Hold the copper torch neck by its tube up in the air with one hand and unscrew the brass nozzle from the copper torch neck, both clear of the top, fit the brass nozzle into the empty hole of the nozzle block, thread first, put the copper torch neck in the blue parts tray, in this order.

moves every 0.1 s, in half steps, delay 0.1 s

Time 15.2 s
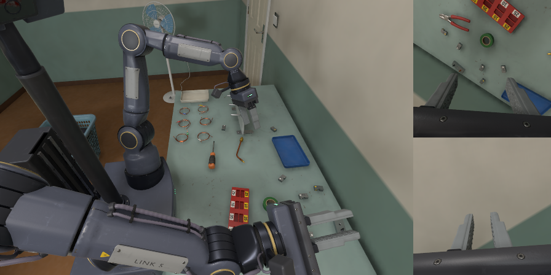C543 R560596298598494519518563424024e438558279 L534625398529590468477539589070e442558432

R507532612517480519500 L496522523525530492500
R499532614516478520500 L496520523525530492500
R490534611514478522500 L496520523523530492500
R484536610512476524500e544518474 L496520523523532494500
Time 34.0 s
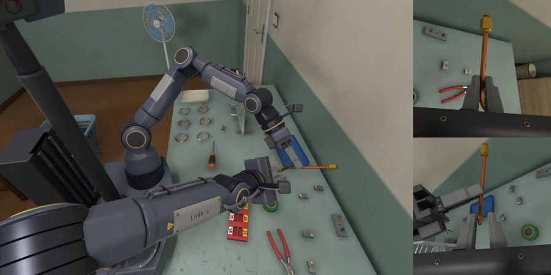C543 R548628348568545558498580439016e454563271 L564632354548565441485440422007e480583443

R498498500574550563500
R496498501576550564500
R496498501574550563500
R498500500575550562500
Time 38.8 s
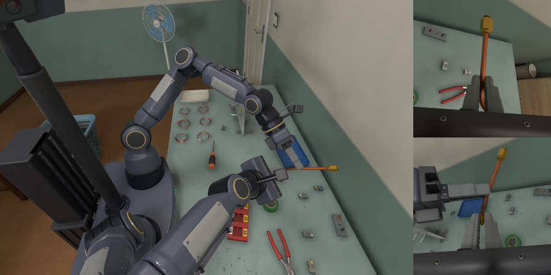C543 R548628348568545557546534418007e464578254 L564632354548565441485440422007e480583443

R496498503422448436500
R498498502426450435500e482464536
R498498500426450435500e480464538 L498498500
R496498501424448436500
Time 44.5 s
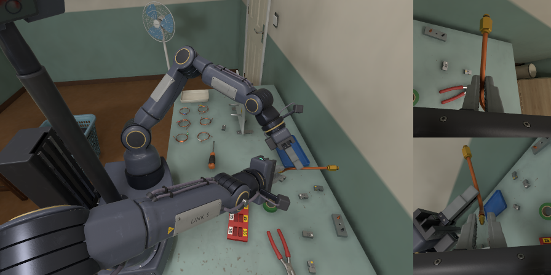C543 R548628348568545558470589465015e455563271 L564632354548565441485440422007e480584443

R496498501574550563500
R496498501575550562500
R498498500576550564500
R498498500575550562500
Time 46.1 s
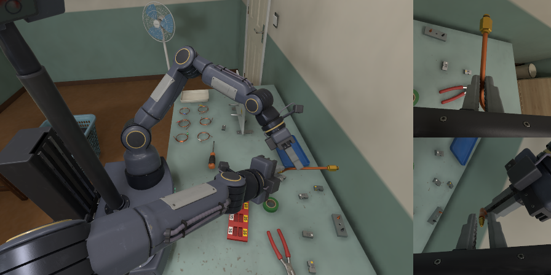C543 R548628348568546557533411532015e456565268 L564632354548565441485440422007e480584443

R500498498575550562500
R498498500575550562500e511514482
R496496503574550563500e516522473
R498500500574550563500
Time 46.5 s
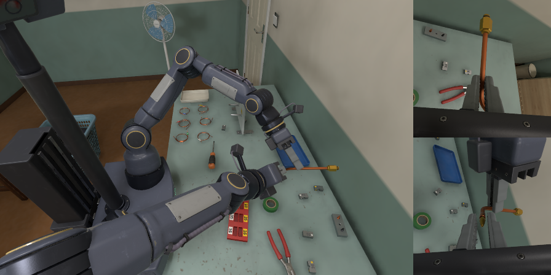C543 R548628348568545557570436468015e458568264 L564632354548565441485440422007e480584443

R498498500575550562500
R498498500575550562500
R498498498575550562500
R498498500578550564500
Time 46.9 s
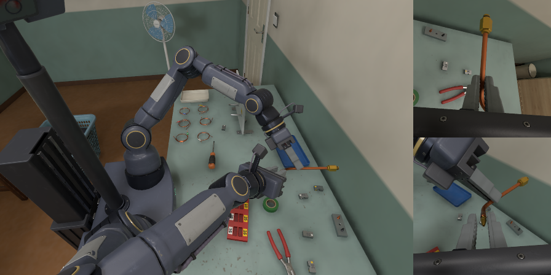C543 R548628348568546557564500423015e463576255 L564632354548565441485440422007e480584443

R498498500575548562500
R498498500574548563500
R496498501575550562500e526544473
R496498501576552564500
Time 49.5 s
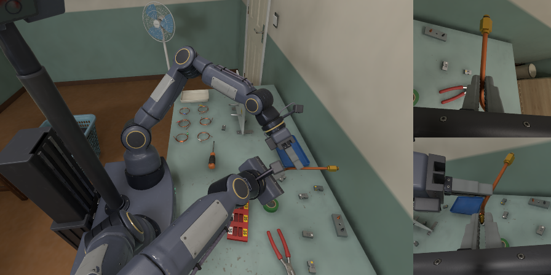C543 R548628348568546557557517419007e462575256 L564632354548565441485440422007e480584443

R498498500424450436500e483468531
R496498501424450436500
R496498503424450436500
R496500503424448436500
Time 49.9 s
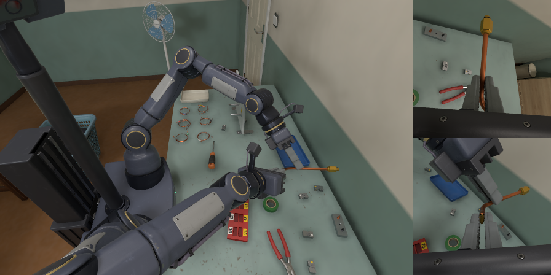C543 R548628348568545557573449454007e458569263 L564632354548565441485440422007e480584443

R496498501424448436500
R496498501426450437500
R496500501425450438500
R496500501425450438500
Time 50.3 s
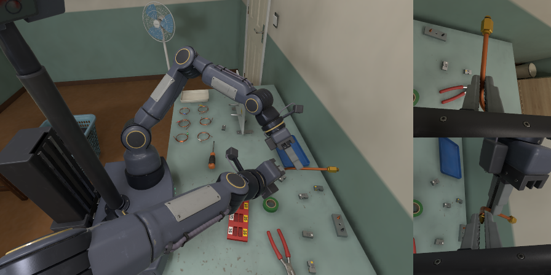C543 R548628348568545557544412517007e456566267 L564633354548565441484440422007e480584443

R496500501425450438500
R496500501424450436500
R496500501426450437500
R496500501426450437500
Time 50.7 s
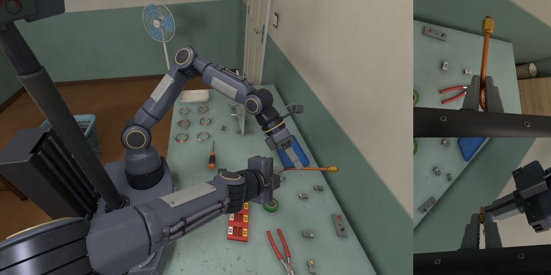C543 R548628348568545557489429570007e456565269 L564633354548565441484440422007e480584443

R496500501426450437500
R496498501424450436500
R496498501426450437500
R498498500425450438500
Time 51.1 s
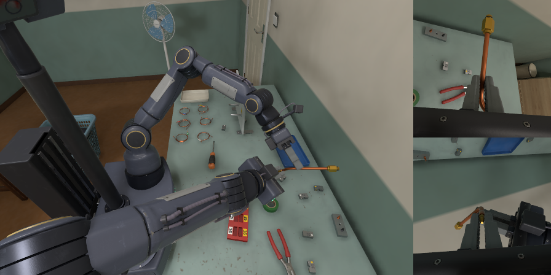C543 R548628348569545557441489580007e455564269 L564632354548565441485440422007e480584443

R498500500427452439500
R498500500425450438500 L498500500
R496500499425450438500 L498500500
R498498498424448436500 L498498500
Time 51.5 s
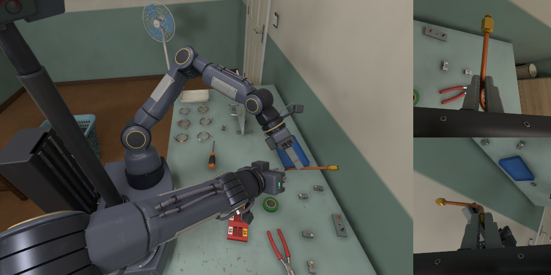C543 R548628348568546557428555543007e455563270 L564633354548565441485440422007e480584443

R498498500424448436500
R498498500426450437500
R498498500426452437500
R498498500427452439500
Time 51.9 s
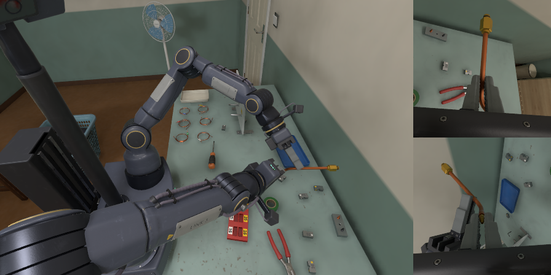C543 R548628348568545558459589479007e454563271 L564633354548565441485440422007e480584443

R498498500425450438500
R498498500425450438500
R498498500424450436500
R498498502425450438500e501498506
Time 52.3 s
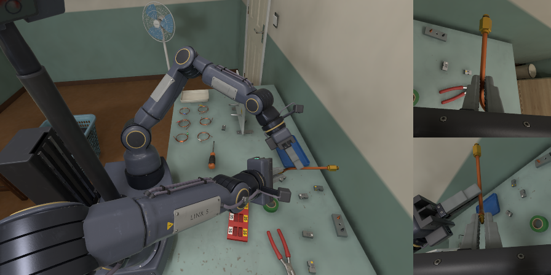C543 R548628348568545557514569429007e453561274 L564633354548565441485439422007e480584443

R498498502425450438500
R498498500425450438500
R498498500425448438500
R498498502426450437500
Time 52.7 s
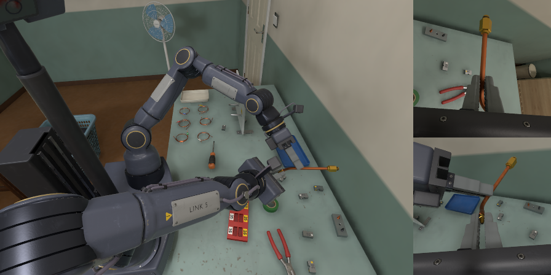C543 R548628348568546557561507421007e453561275 L564633354548565441485440422007e480584443

R498498502431454443500
R496498503455470463500
hold
R498500500
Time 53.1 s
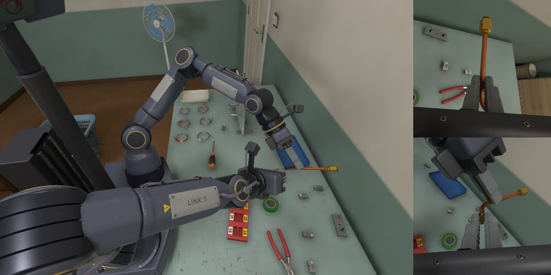C543 R548628348568546557573457447007e452560277 L564633354548565441485440422007e480584443

hold
hold
L498498500
R496500503500500498510
R496500503500500498508
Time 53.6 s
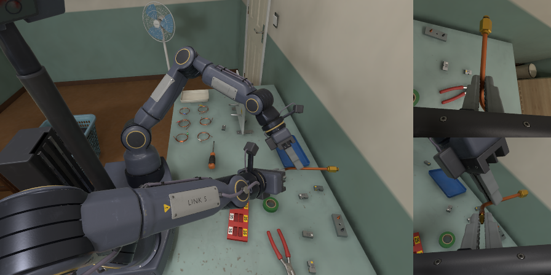C543 R548628348568546557573457447007e452560277 L564633354548565441485440422007e480584443

hold
R498498498
R498498498516510513500
R498498500547530539500
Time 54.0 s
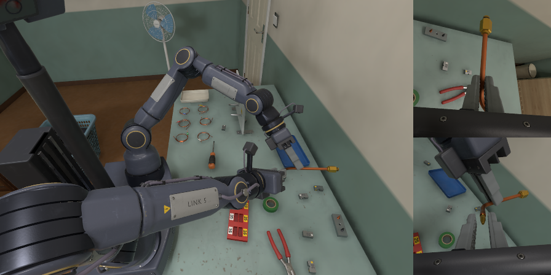C543 R547628348568545557573458446015e452560277 L564633354548565441485440422007e480584443

R498500500569544557500
R498500500576550564500
R498498500576550564500
R498498500575550562500
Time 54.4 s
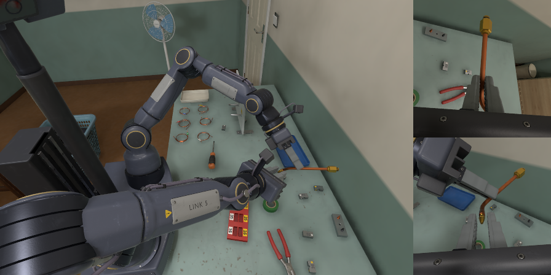C543 R548628348568546558556518419015e454562274 L564633354548565441485440422007e480584443

R498498498575552562500
R496498501576552564500
R496498501578550564500
R498498500578550564500
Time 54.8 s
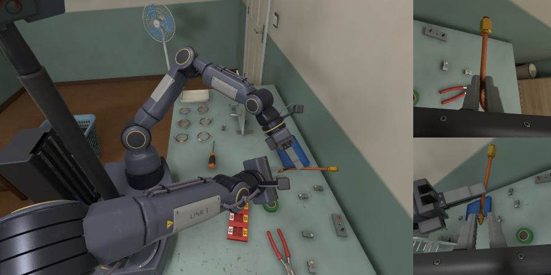C543 R547628348568546557505575435015e454563271 L564633354548565441485440422007e480584443

R498500500575550562500
R498498500576552564500
R496498501576550564500
R498498500575550562500
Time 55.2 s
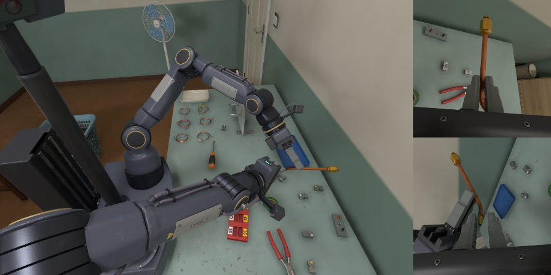C543 R548628348568545557451586491015e455564270 L564633354548565441485440422007e480584443

R498498500575550562500
R496498501575550562500
R496498501576550564500
R498498500576550564500
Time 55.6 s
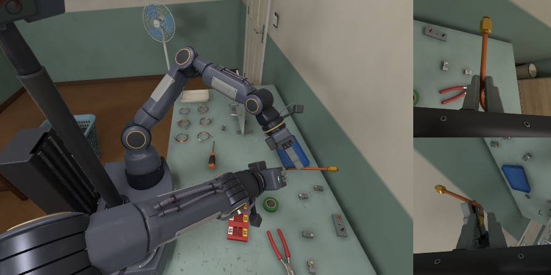C543 R548628348569545557427545552015e455564270 L564633354548565441485440422007e480584443

R498498500576550564500
R498498500576550564500
R496498501576550564500
R498498500575550562500
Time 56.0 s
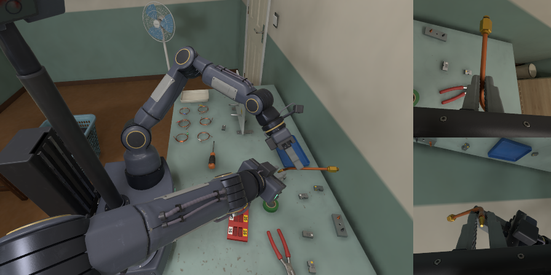C543 R548628348568546557448475582015e455564269 L564633354548565441485440422007e480584443

R498500500575550562500
R498498500576552564500
R496498501574550563500
R496496503575548562500
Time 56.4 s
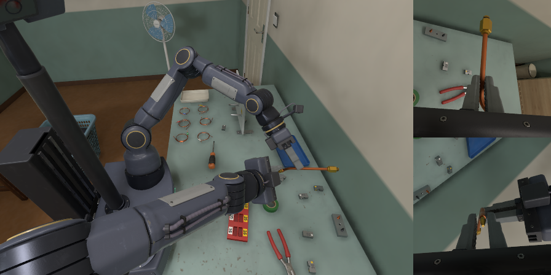C543 R548628348568546557501421562015e455565269 L564633354548565441485440422007e480584443

R498500500561540550500
R498498498531520525500
R496498501
hold
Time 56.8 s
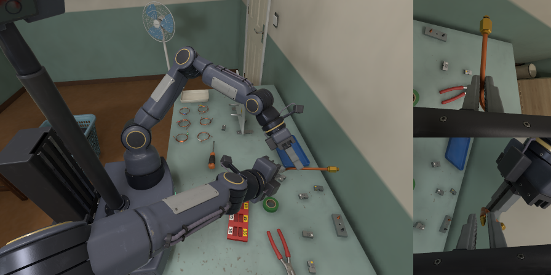C543 R548628348568546557536411528015e456565268 L564633354548565441485440422007e480584443

R498500500500500498485
hold
hold
hold
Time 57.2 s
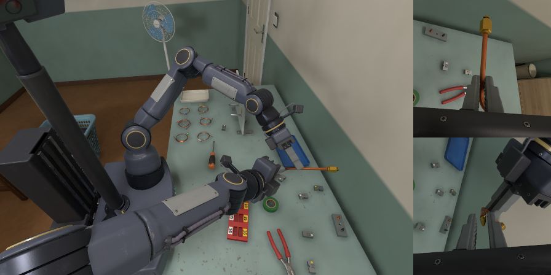C543 R548628348568545557536411528015e456566267 L564633354548565441485440422007e480584443

hold
hold
hold
hold
R498498500469480475500
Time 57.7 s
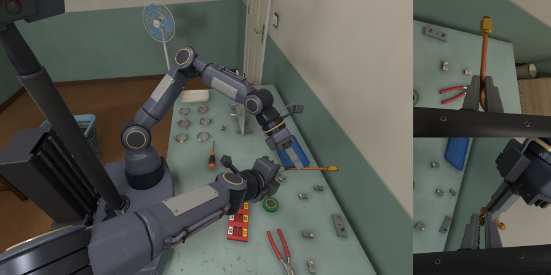C543 R548628348568545557535411528007e456566267 L564633354548565441485440422007e480584443

R498498500439460450500
R496498501425450438500
R496500501422450436500
R496500501424450436500
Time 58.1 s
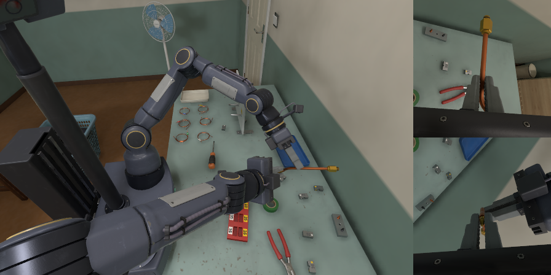C543 R548628348568546557485432572007e455564269 L564633354548565441485440422007e480584443

R498498500425450438500
R498498500425448438500
R498498500424448436500 L498498500
R498498500426450435500
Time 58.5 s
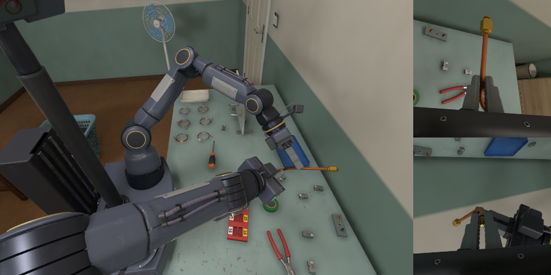C543 R548628348568546557438495578007e455564270 L564633354548565441485440422007e480584443

R496498501424450436500
R496498501425450438500
R496500501425450438500
R498500500426450437500
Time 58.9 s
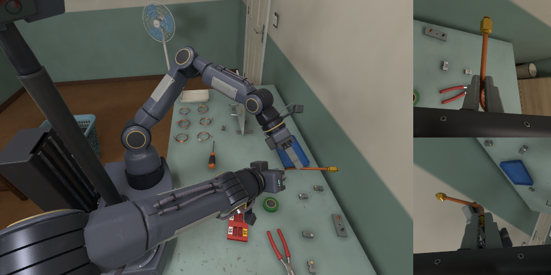C543 R548628348569545557429560537007e455563271 L564633354548565441485440422007e480584443

R496498501424448436500
R496498501425448438500
R496500501425450438500
R498500500425450438500
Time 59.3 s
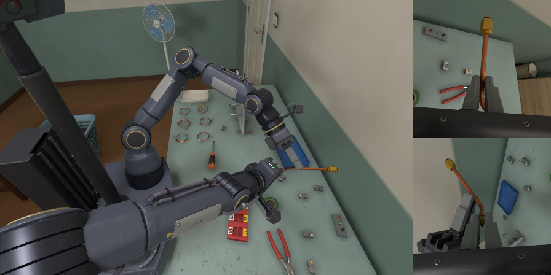C543 R548628348568545557464589473007e454563271 L564633354548565441485440422007e480584443

R496500501422448436500
R498500500422448436500 L500498502
R498500500424448436500
R496500501425450438500
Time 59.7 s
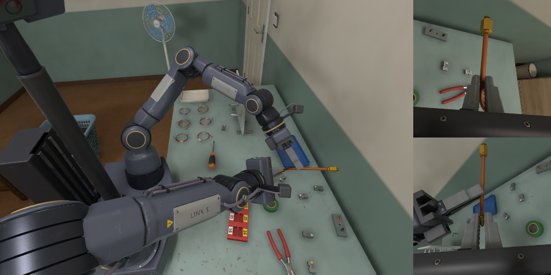C543 R548628348568545558521563425007e454562273 L565633354548565441485440422007e480584443

R496500501425450438500
R496500501425450438500 L500498502
R496500501422448436500
R496500501425450438500
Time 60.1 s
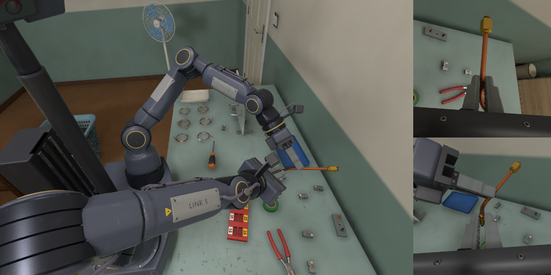C543 R548628348568546557566498424007e453561276 L565633354548565441485439422007e480584443

R496500501429454441500 L501500504
R496500501455470461500
hold
hold
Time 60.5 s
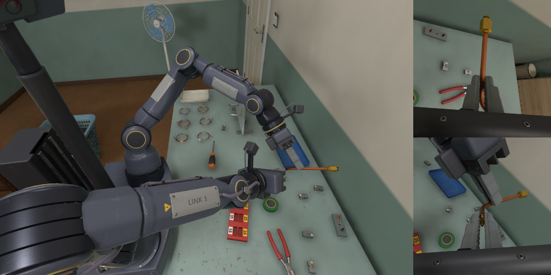C543 R548628348568545557573455449007e452560277 L565633354548565441485439422007e481584443

hold
L498498502
R496500499502500502510 L496496501
R496500499500500502509
hold
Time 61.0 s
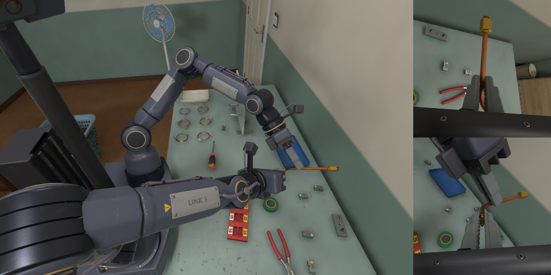C543 R548628348568545558573455449007e452560277 L565633354548565441485440422007e480584443

hold
hold
hold
R498498500507504503500
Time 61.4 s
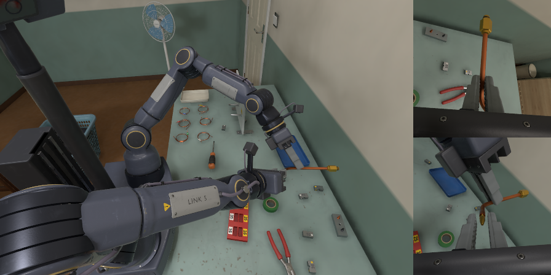C543 R548628348568546557573456449016e452560277 L565633354548565441485440422007e480584443

R498498500530520523500
R496498501554538546500 L496496503
R496498501569546557500
R498498500573548561500
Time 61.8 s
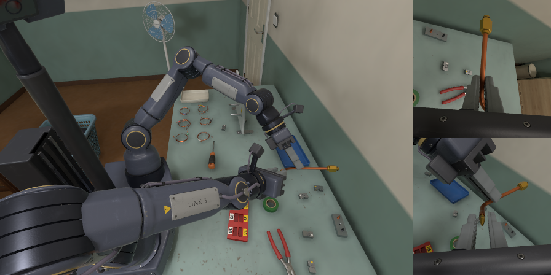C543 R547628348568546557568488428016e452560276 L565632355548565441485440422007e480584443

R498500500571548559500
R498498500571546559500
R496498503573548561500 L498498500
R500498498573548561500
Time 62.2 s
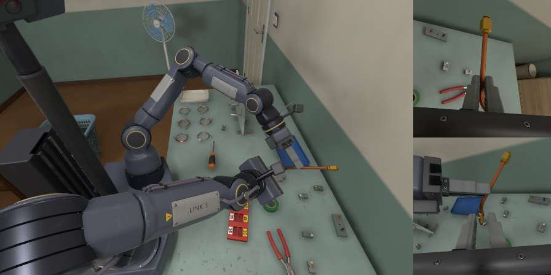C543 R547628348568545558532552421016e454562273 L564632355548565441485440422007e480584443

R496498501571548559500
R498498498571548559500
R496498503571546557500
R498500500571546559500
